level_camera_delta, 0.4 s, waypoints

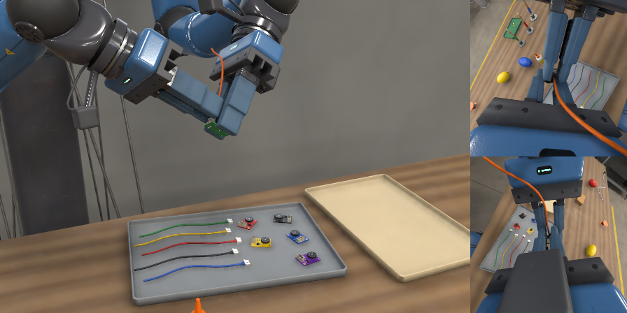R -35 213 628, 78 58 22, 56 -51 -65, 11. L -15 235 622, -31 66 -68, -54 46 70, 21. Base. Camera 455, 0 41 91, 100 -1 0

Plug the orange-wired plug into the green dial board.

R500500500499501501489 L500497503500501501479 B500500500
